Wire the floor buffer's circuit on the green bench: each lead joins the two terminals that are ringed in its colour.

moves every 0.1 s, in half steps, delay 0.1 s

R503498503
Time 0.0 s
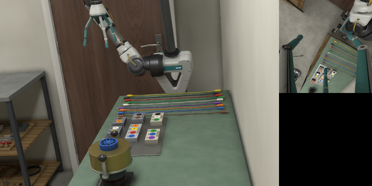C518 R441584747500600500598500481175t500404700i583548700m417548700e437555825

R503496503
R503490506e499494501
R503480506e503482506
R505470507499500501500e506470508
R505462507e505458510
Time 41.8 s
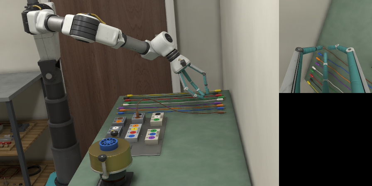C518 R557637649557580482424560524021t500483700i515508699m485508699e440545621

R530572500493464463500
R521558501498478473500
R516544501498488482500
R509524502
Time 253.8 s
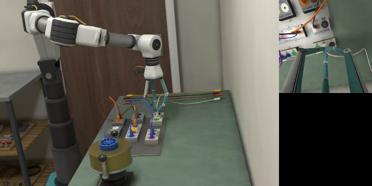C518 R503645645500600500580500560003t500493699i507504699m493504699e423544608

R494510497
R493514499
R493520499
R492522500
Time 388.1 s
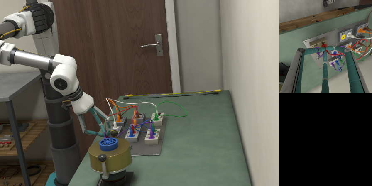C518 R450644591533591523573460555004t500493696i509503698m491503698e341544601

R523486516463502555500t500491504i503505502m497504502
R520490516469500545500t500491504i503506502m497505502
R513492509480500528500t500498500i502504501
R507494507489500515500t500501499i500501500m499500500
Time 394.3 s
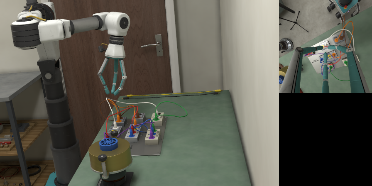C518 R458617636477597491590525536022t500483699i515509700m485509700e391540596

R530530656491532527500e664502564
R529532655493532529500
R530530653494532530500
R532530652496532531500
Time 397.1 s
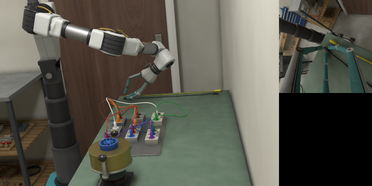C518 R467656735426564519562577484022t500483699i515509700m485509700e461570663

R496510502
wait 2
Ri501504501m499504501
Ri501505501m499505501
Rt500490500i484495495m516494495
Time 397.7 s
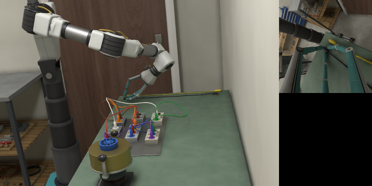C518 R467658736426564520562577484019t500483699i514505699m486506699e461571663

Ri483495495
Ri488495496m512495496
Ri490499497m511500497
hold
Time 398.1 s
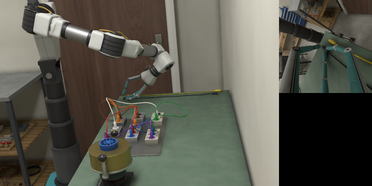C518 R466658735426564520562577484018t500473699i509503698m490502697e461572663

hold
hold
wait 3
R499490501
R499482501
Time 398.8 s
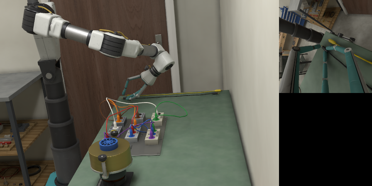C518 R466658735426564520562577484018t500473699i510503698m491503698e461572663

R499472501
R497468503
R497468503
R499472501
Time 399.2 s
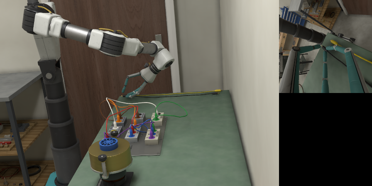C518 R466654736426564519562576484018t500473699i510503698m491503698e461570662

hold
hold
R497496503
hold
hold
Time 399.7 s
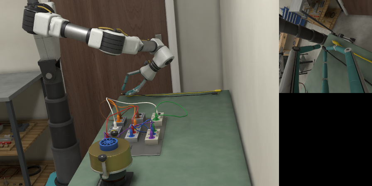C518 R467652735426564520562577484018t500473699i510503698m491503698e461569660

R500474497
R501446493499498499500
R504408487498492490500e507438471
R504382484496482480500
R506368476496472469500
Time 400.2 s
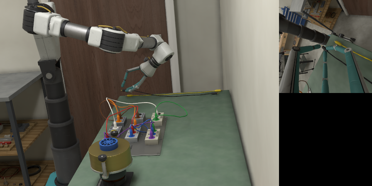C518 R467645734427565518564576484018t500473699i510503698m491504698e461564658

R508370464494466462500
R516388444497464456500
R521410427498462452500
R526440413504460449500
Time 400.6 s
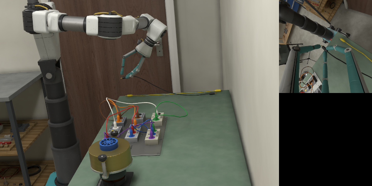C518 R470625727440580505580560495018t500473699i510503698m491504698e461548650

R529462404505458447500
R529480401509458446500e431472398
R528488398512458446500e415482389
R527494397516460447500e396494382
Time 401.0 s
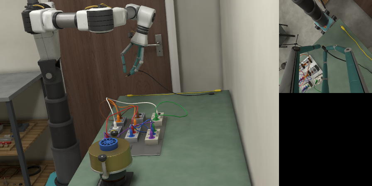C518 R477618711467594497593533517018t500473699i510503698m491504698e453540636

R527496397519460447500
R528496396522460450500
R528498393525460449500
R530500391528460452500
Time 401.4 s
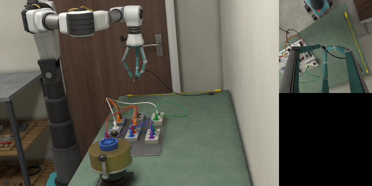C518 R484618694497600503591501541018t500473699i510503698m491504698e434540616

R531500387531462452500
R534500384534464455500
R536504381535464459500
R539514378535466462500
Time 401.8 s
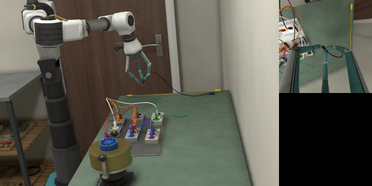C518 R491618676521595523576469557018t500473699i510503698m491504698e406542600

R540530379535470465500
R537560395533478468500
R529588415527486473500
R518604448516492482500
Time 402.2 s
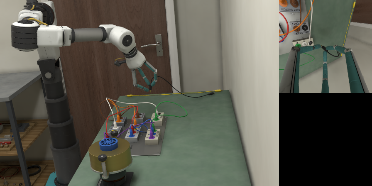C518 R499622658533582547557443560018t500473699i510503698m491504698e390542596

R507602474
R501582493501498496500
R499558501
R497532503
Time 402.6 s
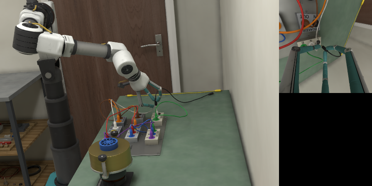C518 R502639651537575554550435557018t500474699i510503698m491504698e392545597

hold
hold
hold
hold
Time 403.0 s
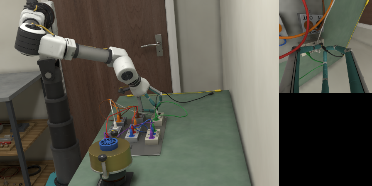C518 R502643651537575554550435557018t500474699i510503698m491504698e393546597

hold
hold
Rt500509501
hold
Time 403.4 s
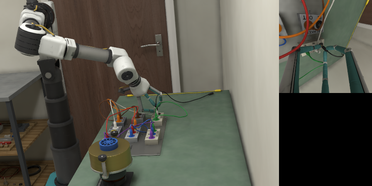C518 R502643651537575554550435557018t500474699i510503698m491504698e393546597

Rt500509500
hold
hold
hold
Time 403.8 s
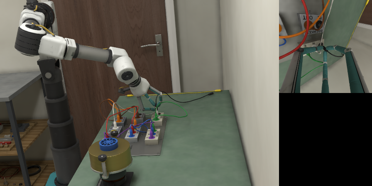C518 R502643651537575554550435557011t500484700i510503698m491504698e393546597

hold
hold
hold
R501502501501500499500
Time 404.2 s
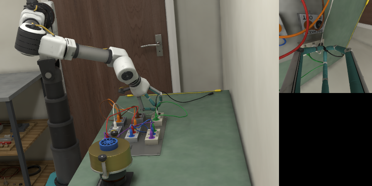C518 R502643651537575554550435557011t500484700i510503698m491504698e393546597

R501508501504500498500
R503510503
R502510504
R503506506501500499500
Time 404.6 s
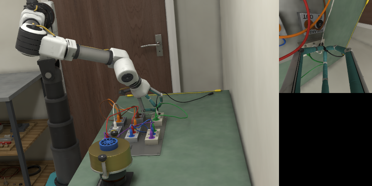C518 R502644651538574555550433556010t500485699i510503698m491504698e394547597

R502506504
R499506504
R497506503
R497506503
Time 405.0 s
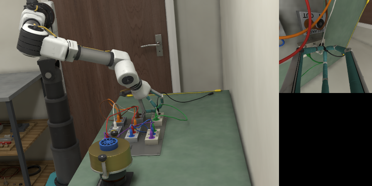C518 R503646651538574556549433555010t500485699i510503698m491504698e395548598

hold
R497504503
hold
hold
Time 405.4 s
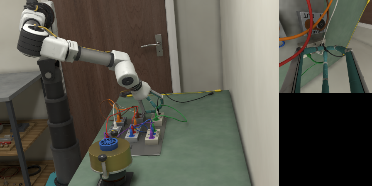C518 R503646651538574556549433555011t500486699i510504698m491505698e395548598

hold
hold
hold
hold
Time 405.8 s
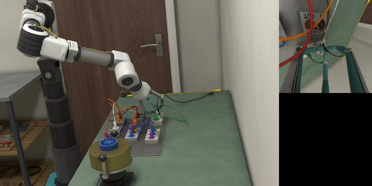C518 R503646651538574556549433555011t500486699i510505698m491505698e395548598

R500500506
hold
R502500504500496500500
R501500499500494500500
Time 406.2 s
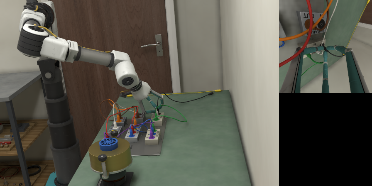C518 R503646652538574556549433555011t500486699i510505698m491505698e395548598

R497500497500494500500
R494500497
R492500500
R492502503
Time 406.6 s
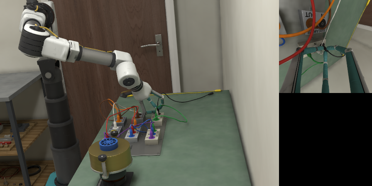C518 R503646651537573557548432556011t500486699i510505698m491505698e396548598

R492502509499510501500
R493504510499522501500
R493502510497534500500
R493504507499536499500
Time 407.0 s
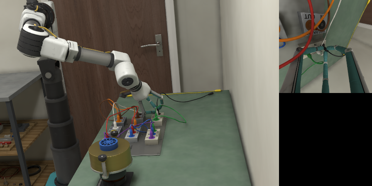C518 R503647651539574555550433554011t500486699i510505698m491505698e395548597

R496504504500514500500
R500504500500486500500
R503504497500470500500e533504506
R503504500501468501500
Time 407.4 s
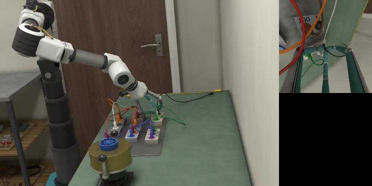C518 R503647651545574550555433549011t500486699i510506698m491506698e392547597

R499502501501478501500
R496502504500490500500
R495500506500500500500
R495498506500504500500
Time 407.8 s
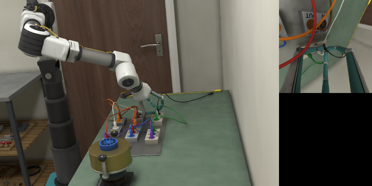C518 R503647651537574557548432556012t500486699i510506698m491506698e396548598

hold
hold
hold
R499494507485498511500t500501501i503502502m497501502
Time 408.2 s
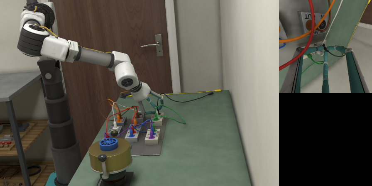C518 R503647651538573556549432555011t500486699i510506698m491506698e396547598

R502490510468498523500t500503499i497499500m502498500
R506484517450496533500t500508497i490495497m509494497
R512482519441498538500t500499500i500500501m499500500
R515482522436498539500i501501501m498502501e608490537
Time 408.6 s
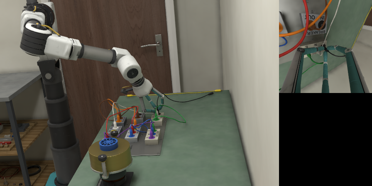C518 R502647652529584546554446564010t500490698i511506699m490505699e399547598

R518484522436500539500t500495502
R516484521443500535500m499503501
R513486518452500529500t500500501m500501500
R506488514468500520500
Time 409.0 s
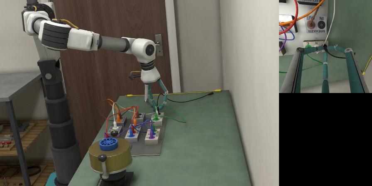C518 R504646653508599514562484577015t500485700i512507700m488507700e418545606

Rt500501500m500499500
hold
Rt500501499
hold
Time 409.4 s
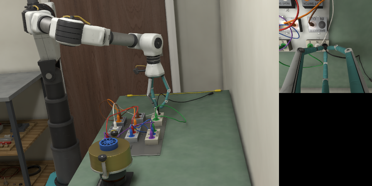C518 R504645653500600500562500578015t500486700i512507700m488507700e427545611

hold
hold
Rt500505500i495497500m505497500
hold
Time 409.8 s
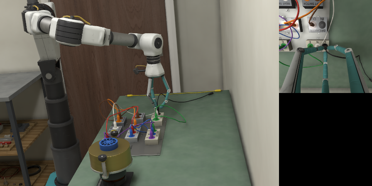C518 R504645653500600500562500578014t500487699i512507700m488506700e427545611

Rt500505500i495497500m505497500
Rt500499500i499499499m505497500
Rt500503499i495497498m504498498
Rt500509497i488493495m510495495
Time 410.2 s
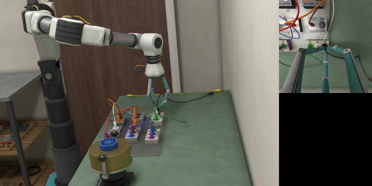C518 R504645653500600500562500578007t500490700i509506701m493504700e427545611

Rt500512496i485491494m512494494
hold
R499498501
R499500501
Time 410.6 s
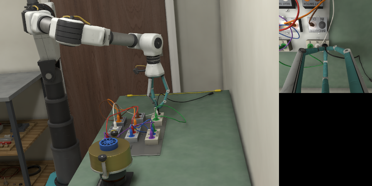C518 R504645653500600500562500578004t500492699i508505700m494503699e427545611

hold
hold
R496502499t500511496i484489493m513492494
R493506496t500513495i482488492m515491493
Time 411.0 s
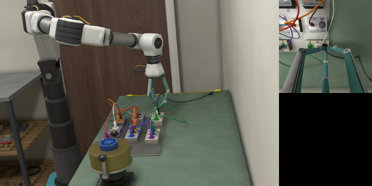C518 R504645653500600500562500578004t500492699i508505700m494503699e427545611

R491510495i481487491m516490493
R491514498i482487491
R493520499m516491493
R493522499
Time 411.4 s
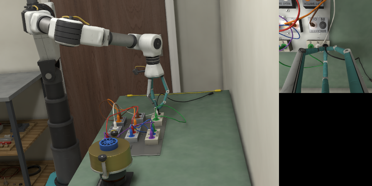C518 R504646653500600500562500578003t500492699i507505699m494503699e426545610

R494520500
R493516502i482489492m517491492
hold
hold
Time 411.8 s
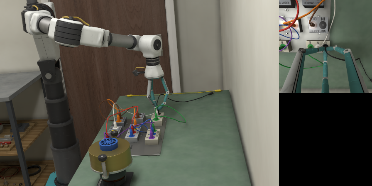C518 R504647653500600500562500578003t500492699i507505699m494503698e426546610

R492518500
hold
hold
R492518500
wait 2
R492510500t500507498i491494497m509495497
R492502500t500499500i500500501m501500500
R492500500i501500500m499500500
R492496500t500498500i501500500m499500500
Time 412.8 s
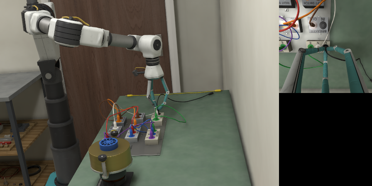C518 R503647653500600500562500578005t500492699i508507699m493504699e426546610

R493476502t500498500i502500500m499500500
R494448503t500497500i502500500m499500500
R497404503t500494500i505502499m495503499
R499370504500498500500i505502500m495503500e485454489
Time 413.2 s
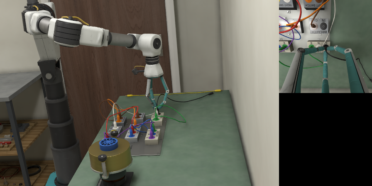C518 R503644652500600500562500578010t500489699i510507700m491505699e425545610

R506352511496486502500i504501500
R517358523492470506500t500498501m498501501
R537388542486452509500
R556424560482440511500
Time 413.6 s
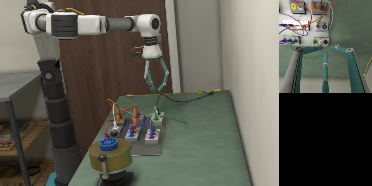C518 R504622653499600498557502582020t500484699i515509699m486508699e425537609

R565464571478434509500e597474578
R570492575476430508500
R565510574475428504500
R562518571475426501500
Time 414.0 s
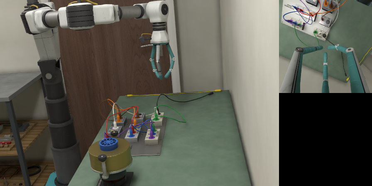C518 R514613663497599486524514596021t500483700i515509699m485508700e440532621

R558522567474424498500
R555524564474424495500
R552524564474424493500e539510552
R551524563477422490500e532504545
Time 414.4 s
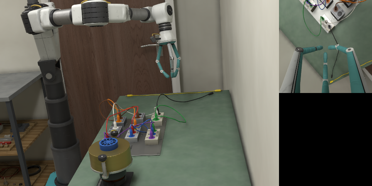C518 R525616673505596472481529594021t500483700i515509699m485508700e452533634

R551524563477422487500e521508530
R551522560478422485500e515510522
R550522557481424482500
R549524556482422481500
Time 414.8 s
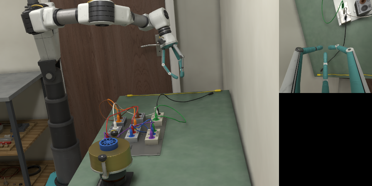C518 R535620683526590466445543572021t500483700i515509699m485508700e456534641

R549526556485422478500
R550528555488422478500
R552532553490424475500
R553536552493426475500
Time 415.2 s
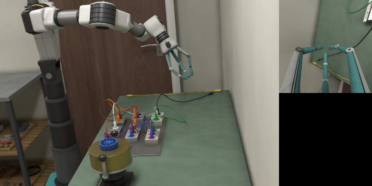C518 R546625693549583474426556537021t500483700i515509699m485508700e457537641

R552546550496426475500e483540477
R553554549499426475500
R551566545502430474500
R547576541505434477500
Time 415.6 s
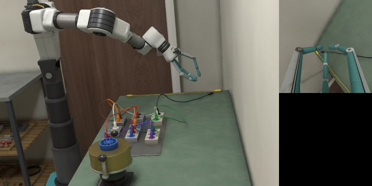C518 R557631703567574497426567503021t500483700i515509699m485508700e455543639

R538578532503444481500
R531572526505456486500
R522558520504472490500
R515544516
